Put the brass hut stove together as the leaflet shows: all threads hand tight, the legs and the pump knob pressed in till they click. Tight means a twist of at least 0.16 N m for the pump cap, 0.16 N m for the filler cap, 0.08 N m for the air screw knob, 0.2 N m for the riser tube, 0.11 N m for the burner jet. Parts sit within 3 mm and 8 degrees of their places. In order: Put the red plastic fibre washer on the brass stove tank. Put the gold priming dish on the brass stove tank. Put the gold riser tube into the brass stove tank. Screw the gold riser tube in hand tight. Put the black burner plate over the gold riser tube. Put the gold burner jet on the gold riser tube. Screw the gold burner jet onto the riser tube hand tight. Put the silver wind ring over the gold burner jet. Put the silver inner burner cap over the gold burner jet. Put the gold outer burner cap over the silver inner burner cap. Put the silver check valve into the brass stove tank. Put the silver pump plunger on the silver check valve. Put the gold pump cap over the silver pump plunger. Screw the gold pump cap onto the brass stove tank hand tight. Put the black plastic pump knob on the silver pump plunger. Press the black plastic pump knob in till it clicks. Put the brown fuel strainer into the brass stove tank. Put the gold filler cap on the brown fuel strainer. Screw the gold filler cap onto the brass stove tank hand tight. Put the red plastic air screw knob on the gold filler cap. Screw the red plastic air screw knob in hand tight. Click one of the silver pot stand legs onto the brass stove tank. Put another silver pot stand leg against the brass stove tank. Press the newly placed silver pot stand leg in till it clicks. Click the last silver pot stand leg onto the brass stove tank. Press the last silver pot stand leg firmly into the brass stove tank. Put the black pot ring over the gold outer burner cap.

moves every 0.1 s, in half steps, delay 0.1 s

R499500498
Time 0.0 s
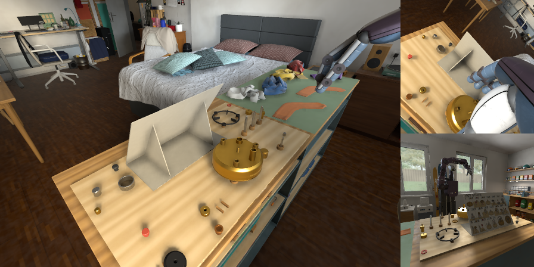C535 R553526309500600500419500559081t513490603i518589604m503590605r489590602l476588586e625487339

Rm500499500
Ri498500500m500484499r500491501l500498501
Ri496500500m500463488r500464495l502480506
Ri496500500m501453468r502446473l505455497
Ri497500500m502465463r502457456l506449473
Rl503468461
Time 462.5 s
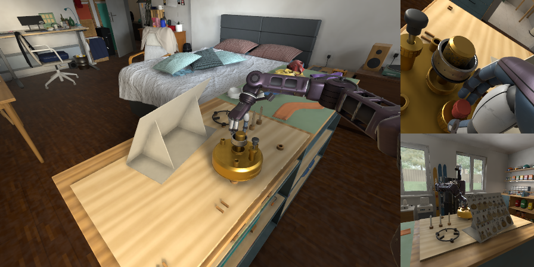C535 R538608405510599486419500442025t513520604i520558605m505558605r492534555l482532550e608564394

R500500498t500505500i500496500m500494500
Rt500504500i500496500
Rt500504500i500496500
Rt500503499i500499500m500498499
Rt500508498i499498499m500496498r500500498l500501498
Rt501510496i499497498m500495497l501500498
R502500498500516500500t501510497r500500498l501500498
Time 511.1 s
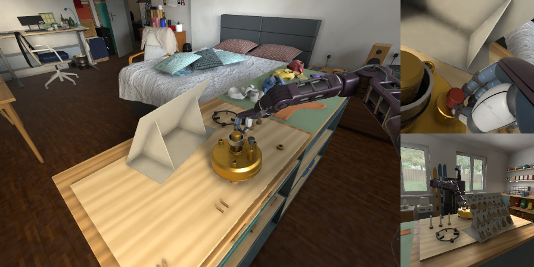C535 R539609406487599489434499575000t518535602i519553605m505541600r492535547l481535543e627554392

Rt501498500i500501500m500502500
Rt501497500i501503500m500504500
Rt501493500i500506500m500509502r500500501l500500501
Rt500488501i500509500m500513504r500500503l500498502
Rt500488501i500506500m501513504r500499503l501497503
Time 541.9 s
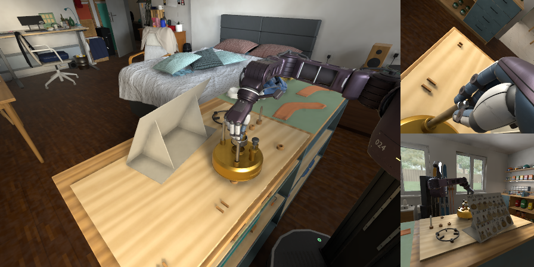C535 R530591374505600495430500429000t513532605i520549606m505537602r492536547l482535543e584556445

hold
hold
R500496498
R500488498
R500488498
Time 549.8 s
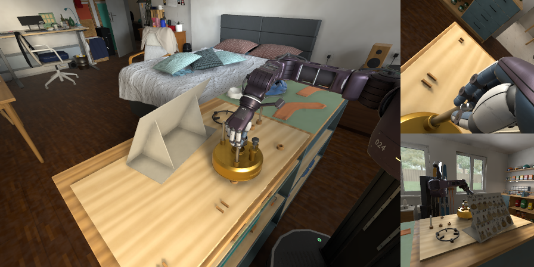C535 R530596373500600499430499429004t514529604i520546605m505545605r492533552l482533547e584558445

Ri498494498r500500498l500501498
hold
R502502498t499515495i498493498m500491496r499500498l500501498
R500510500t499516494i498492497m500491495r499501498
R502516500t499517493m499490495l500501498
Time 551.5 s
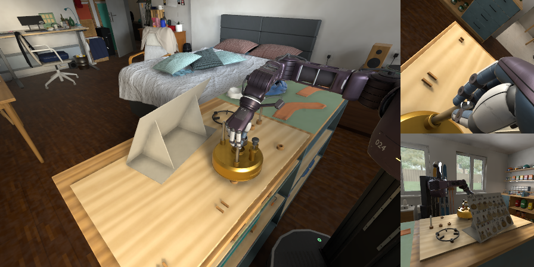C535 R530597373500600499430499429002t514531604i521546605m505545606r492535547l482535543e584559445

Rt500515494i497493497m500491495
Rt500516494i497491497m501494497
Rt501518492i497487495m501498499
Rt500515494i497488495m500501500
Rt499513495i497490496m500499500
Rt500505499i499496499m500499500
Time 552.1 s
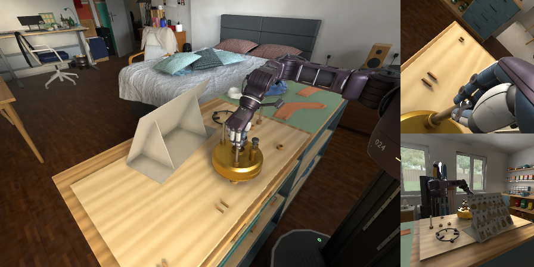C535 R530597374500600499430499429000t515532604i521548606m505540603r492536547l482535543e584559445

Rt500499500i500501500m500501500
Rt500497500i500503500m500503500
Rt500496500i500505500m500505500e504490503
Rt499489500i500511499m501517501r500499501l500499501
Rt498491500i499508499m501521501r500498505l500498505
Rt498495500m501518501r500499504l500499503
Ri499501500m500505501r500499506l501498503
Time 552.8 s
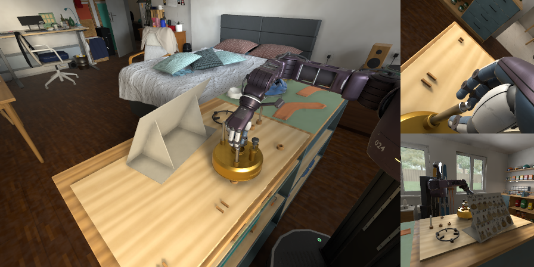C535 R530596373500600499430499429022t514521604i521558605m505555604r492535548l482534544e584557445

Rm500498501l501499503
R502496498i500499500r500499504l500499503
R502476498r500500502
R502454502m500499500l500500501
R498438532500506500500
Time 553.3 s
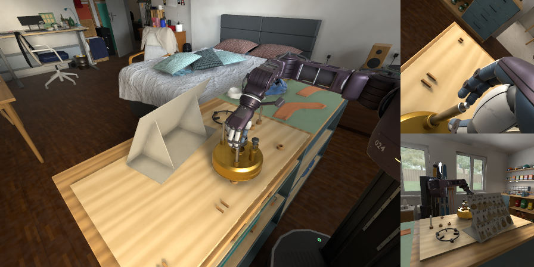C535 R530594373500600499430499429026t513520604i520558605m505559605r492534555l482532549e584557445

R494434570500512500500
R495446605500518500500
R502466621500520500500
R511480629500522500500
R519488630502524500500e579502544
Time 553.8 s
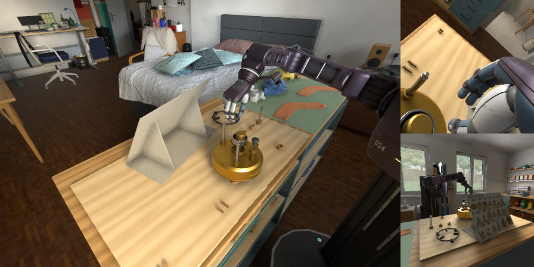C535 R529581394499600499422499437025t513520604i520558605m505558605r492534555l482532549e595553453

R527494630502526498500
R536500626502526498500
R545506623500528500500
R554510619500528500500
R563516613502528498500
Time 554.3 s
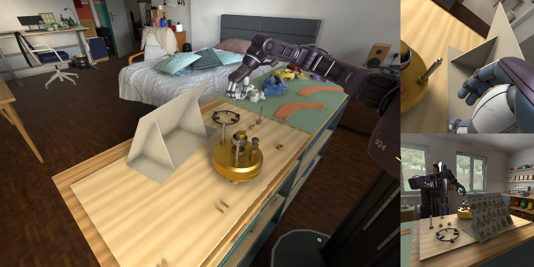C535 R537580429499600499409499458025t513520604i520558605m505558605r492534555l482532549e617556463

R572520608502528498500
R581526602502528498500
R588534591500526500500
R592544582500524500500
R594552570500524498500
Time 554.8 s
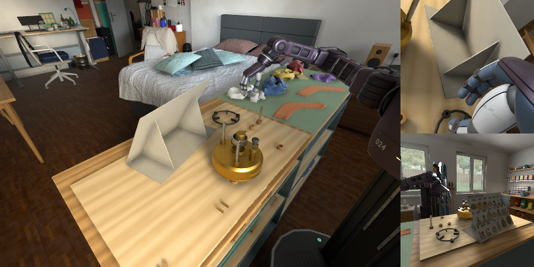C535 R558586457499600499402499482025t513520604i520558605m505558605r492534555l482532549e645559465

R585566554502520498500
R574580539502516498500
R547574520500510498500e547536481
R519558506e518540491
R500534500e502518498
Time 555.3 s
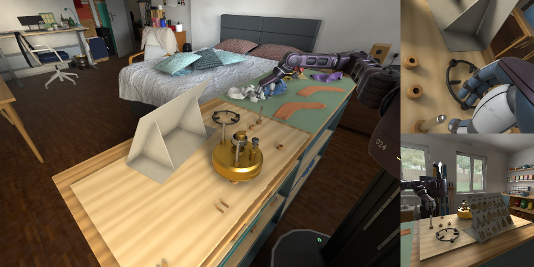C535 R578604471500600500400500498025t513520604i520558605m505558605r492534555l482532549e666562460

R498514498
hold
hold
R498498498
hold
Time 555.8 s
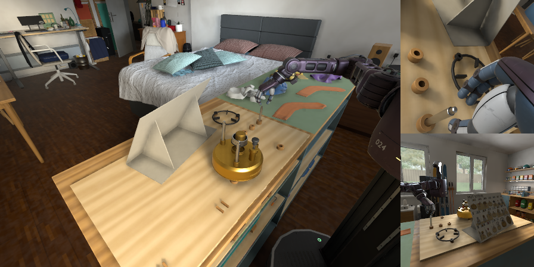C535 R579609471500600500400500498025t513520604i520558605m505558605r492534555l482532549e667564459

R496498497
R495498497
hold
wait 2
R495516497
R493532496
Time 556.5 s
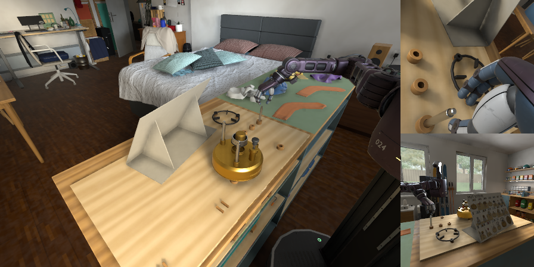C535 R578608471500600500400500498025t513520604i520558605m505558605r492534555l482532549e666564459

R495540497
R496536497
R498522498
hold
R500500498
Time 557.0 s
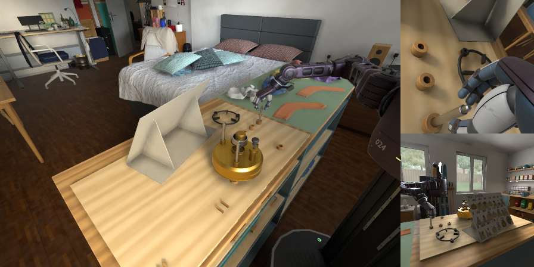C535 R577617470500600500400500498025t513520604i520558605m505558605r492534555l482532549e665565460

hold
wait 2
Rt500504500i500496500m500495500
hold
Rt500504500i500496500m500495500
Rt500504500i500496500m500495500
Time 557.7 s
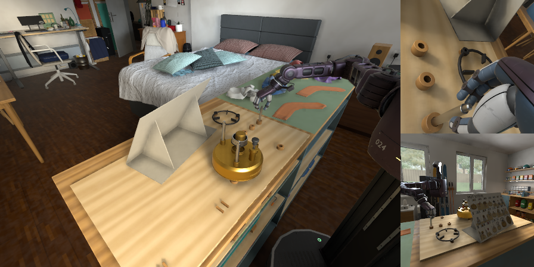C535 R577617470500600500400500498018t513524604i520555605m505554605r492534555l482532549e665565460

Rt500504500i500496500m500495500
Rt500504500i500496500m500495500
Rt500504500i500496500m500495500
Rt500504500i500496500m500495500
Rt499499500i500495500m500499499
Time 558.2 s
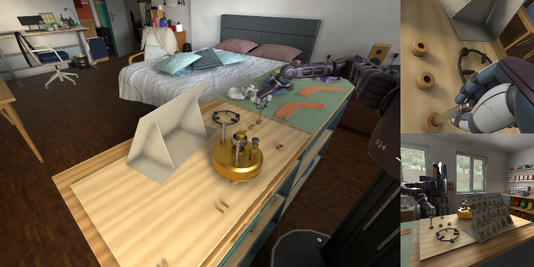C535 R577617471500600500400500498007t513528605i520549605m506548606r492534555l482532549e665565460

Ri500495500m500500499
Rt500506498i499499499m500496498
Rt501514496i499498498m499494498r500500498l500501499
Rt502517495i499497498m499493497l501500498
Rt501514495i499495498m499493497r500500497l501500498
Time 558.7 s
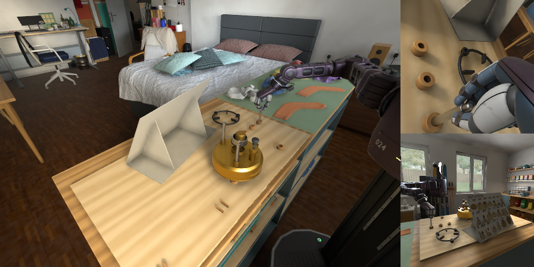C535 R577617471500600500400500498005t513529604i520547605m505546605r492534554l482533549e665565460

Rt501512496l501500498
Ri498494498m500492497r500500498l501500498
Rt500511496r500500498l500500498
hold
Rt499512496r500500498l500500498
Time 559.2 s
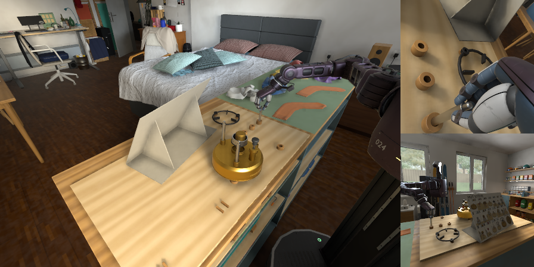C535 R577617471500600500400500498004t514530604i520547605m505546606r492534551l483533546e665565460

hold
Rm499494497r500500498l500501499
hold
hold
Rm500494497r499501499l500501499
R500500498
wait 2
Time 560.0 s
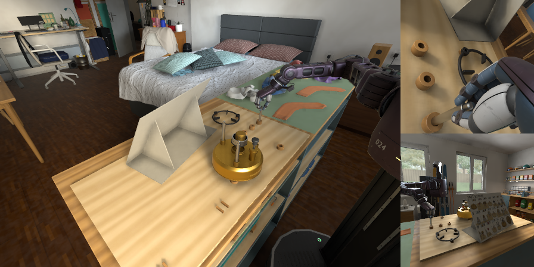C535 R578617471500600500400500498004t513530604i519547605m505545606r491535548l482534543e665565460

Rt499513496r500501499l500501499
R498496498
R498478498
R497456493
R494428480500494500500e502496500
R487410463500486500500t499513495m500493497r500501500e491496504
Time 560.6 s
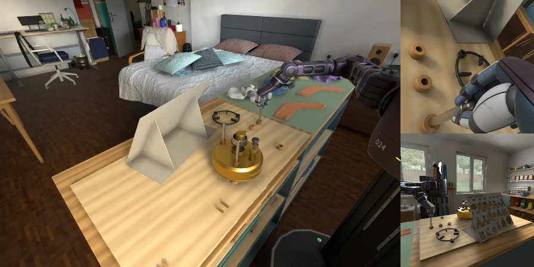C535 R577612470500600500400500499004t513530605i519547605m505546606r491535547l482535542e666564460

R478414434500474500500t499515494i499493497m500492496e476496509
R469428410500464500500t499516494i499492497m500491496e458494514
R464444395500460500500t500517493m500491495e450492516
R461454388500456500500e435490518
R460462384500454500500m499490495e425492516
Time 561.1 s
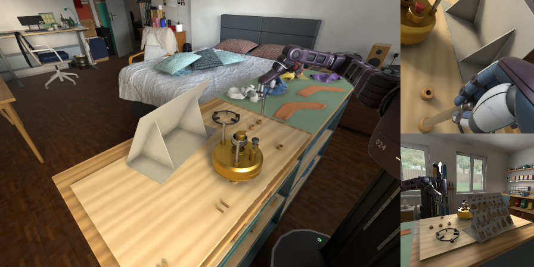C535 R572592452500600500403500474003t513530604i520547605m506546606r492536547l482535542e658562462

R460470382498454500500
R460476382498454500500
R461480380500454500500
R461486380500454500500
R462492382498454500500
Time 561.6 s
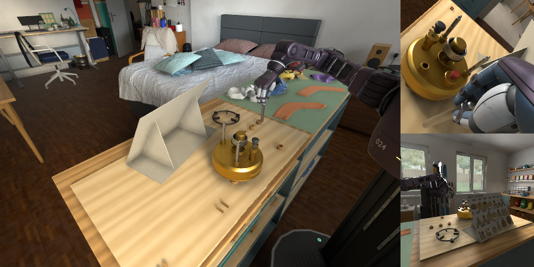C535 R561585422500600500423500436003t513531604i520547605m506546606r492536547l482535542e635558465

R465502389498456500500
R469514402500462500500
R480530437500474502500
R493536474
R501524494498498502500
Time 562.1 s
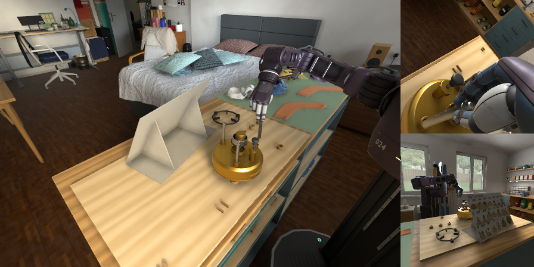C535 R552587396500600501450501413003t513531604i520547605m506546606r492536547l482535542e610556461

hold
hold
hold
R500500498499500504500
R500502498498500508500
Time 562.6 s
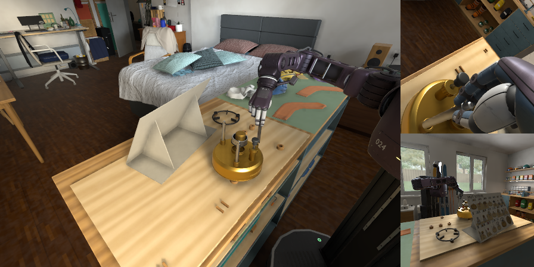C535 R552590395500600500451500413003t513531604i520547605m506546606r492536547l482535542e610557461

R500502498498500508500
R500502498498500508500
hold
hold
hold
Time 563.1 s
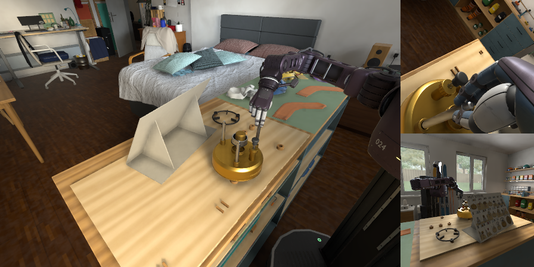C535 R552591395494600498451495413003t513531604i520547605m506546606r492536547l482535542e612557461

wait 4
R500498498500500502500
R500498498499500504500
R500498498499500504500
hold
Rt501516494m499489494
hold
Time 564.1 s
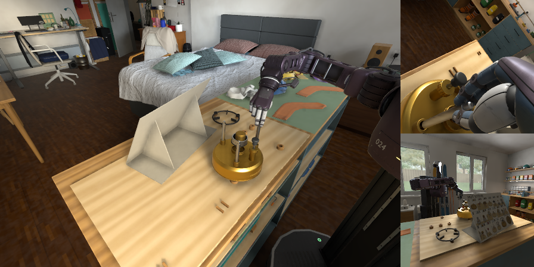C535 R552591395492600498452494413003t513531604i520547605m506546606r492536547l482535542e613558462

R502500498
R502502498
R504506499
R502510498
R500512498
